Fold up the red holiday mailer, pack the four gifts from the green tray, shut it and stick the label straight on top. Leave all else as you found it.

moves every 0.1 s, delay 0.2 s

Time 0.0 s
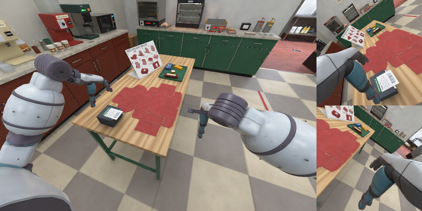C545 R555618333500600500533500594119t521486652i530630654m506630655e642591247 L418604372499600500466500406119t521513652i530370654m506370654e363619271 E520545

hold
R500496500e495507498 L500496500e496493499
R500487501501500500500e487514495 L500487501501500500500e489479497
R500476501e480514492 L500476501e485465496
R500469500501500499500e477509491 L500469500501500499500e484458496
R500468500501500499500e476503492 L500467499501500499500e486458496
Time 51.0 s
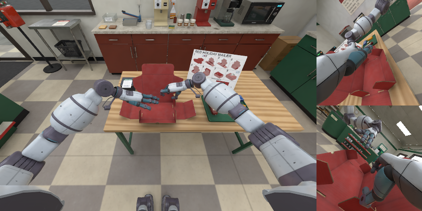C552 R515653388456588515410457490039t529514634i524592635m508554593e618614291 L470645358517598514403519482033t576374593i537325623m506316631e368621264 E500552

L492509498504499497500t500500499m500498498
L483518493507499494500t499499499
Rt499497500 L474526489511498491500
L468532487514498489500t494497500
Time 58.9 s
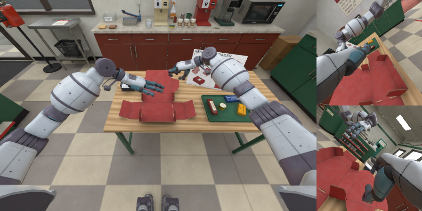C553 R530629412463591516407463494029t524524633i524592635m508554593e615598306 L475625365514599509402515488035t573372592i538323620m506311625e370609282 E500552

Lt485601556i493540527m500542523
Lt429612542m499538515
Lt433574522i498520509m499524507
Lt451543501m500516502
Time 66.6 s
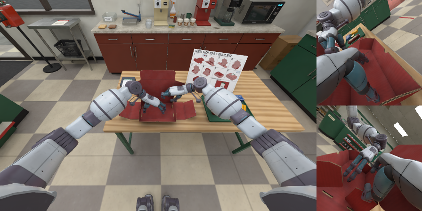C553 R516656384453587516412454492027t527526633i524592635m508554593e619617285 L490666367500600501400500501119t522512652i530370653m503364655e389620289 E500552

L489456485500495496500t499501500m502504500
Rt498496501 L476464486502493494500
L465475486504493492500
R500507501499500501500 L458487487506493491500
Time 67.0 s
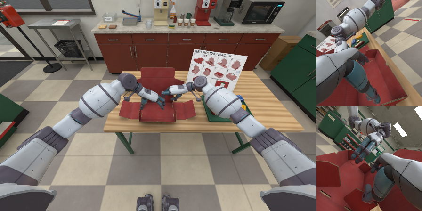C552 R516656385453587516412453492028t525525633i524592635m508554593e619617286 L486648361505600503400505494119t522514652i530370653m506370655e379616285 E500552

L461495490506494491500
L470501494504496493500
L482503497502497496500
L492503500501499498500
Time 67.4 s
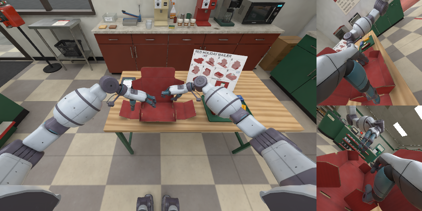C552 R516656385453587516412453492029t524524633i524592635m508554593e619617286 L472644357516598512402517487119t521514652i530370653m506370655e365614269 E500552

hold
hold
Rt499497500
hold
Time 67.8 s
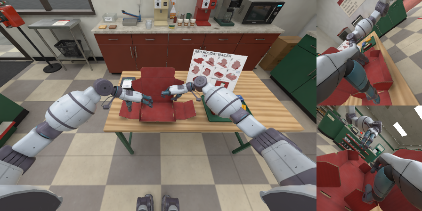C552 R516656385453587516412454493029t524524633i524592635m508554593e619617286 L470644357517598513403519486119t521514652i530370653m506370655e363613267 E500552

hold
hold
L500503501
Rt500496502
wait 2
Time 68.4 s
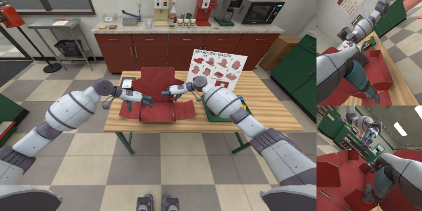C552 R516656385453587516412454493028t524525632i524592635m508554593e619617286 L470644357517598513403519486119t521514652i530370653m506370655e363613267 E500552

Lt501500500i500499500
Lt525485503i501490496m500495499
Lt562449495i503476488m500483496
Lt574413472i506461474m500464490
